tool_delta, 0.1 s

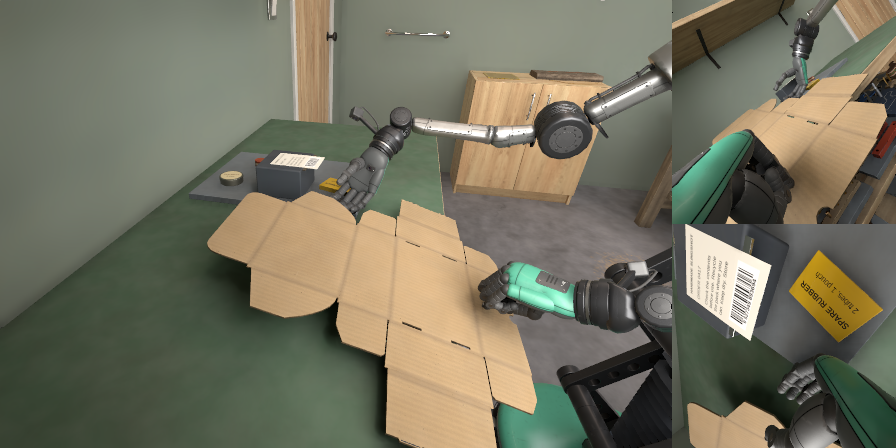R 12 349 723, -53 7 -85, -24 94 23, 40, tips 15 19 125, 21 74 126, 4 74 126, -12 75 122, -27 77 109. L 263 429 467, -39 87 31, 67 50 -54, 0, tips 21 -44 80, 17 -49 125, 6 -43 74, -10 -40 66, -22 -39 60. Base. Camera 425, 1 51 86, 100 -2 0

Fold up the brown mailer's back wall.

R503502504501505507499t500500500i500500500m500500500r500500500l500500500 L500500500500500500500t500500500i500500500m500500500r500500500l500500500 B500500500
